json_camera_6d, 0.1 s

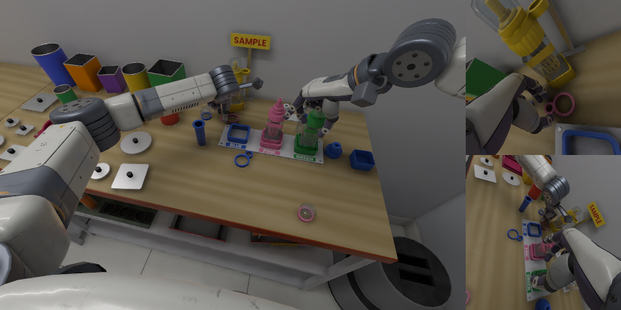R 175 -70 486, 0 62 79, -71 -55 44, 56, tips 15 12 124, 21 103 125, 2 63 125, -10 40 66, -21 39 60. L -35 -146 760, -1 62 78, 24 76 -60, 31, tips 15 -24 124, 23 -70 126, 6 -70 125, -10 -40 66, -22 -39 60. Base. Camera 531, 0 -62 -78
{"right": {"position": [0.175, -0.070, 0.486], "rotation": [-0.702, 0.560, -0.440, -0.712, -0.551, 0.435], "gripper": 0.056, "thumb": [0.015, 0.012, 0.124], "index": [0.021, 0.103, 0.125], "middle": [0.002, 0.063, 0.125], "ring": [-0.010, 0.040, 0.066], "little": [-0.021, 0.039, 0.060]}, "left": {"position": [-0.035, -0.146, 0.760], "rotation": [0.971, -0.184, 0.153, 0.239, 0.762, -0.602], "gripper": 0.031, "thumb": [0.015, -0.024, 0.124], "index": [0.023, -0.070, 0.126], "middle": [0.006, -0.070, 0.125], "ring": [-0.010, -0.040, 0.066], "little": [-0.022, -0.039, 0.060]}, "base": [0.000, 0.000, 0.000]}

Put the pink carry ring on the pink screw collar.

{"right": {"position": [0.174, -0.071, 0.486], "rotation": [-0.703, 0.560, -0.439, -0.712, -0.551, 0.436], "gripper": 0.056, "thumb": [0.015, 0.013, 0.124], "index": [0.022, 0.104, 0.125], "middle": [0.002, 0.063, 0.126], "ring": [-0.010, 0.040, 0.065], "little": [-0.022, 0.039, 0.059]}, "left": {"position": [-0.035, -0.142, 0.767], "rotation": [0.971, -0.185, 0.151, 0.238, 0.763, -0.601], "gripper": 0.027, "thumb": [0.015, -0.027, 0.124], "index": [0.023, -0.067, 0.126], "middle": [0.006, -0.069, 0.125], "ring": [-0.010, -0.040, 0.065], "little": [-0.021, -0.039, 0.060]}, "base": [0.000, 0.000, 0.000]}
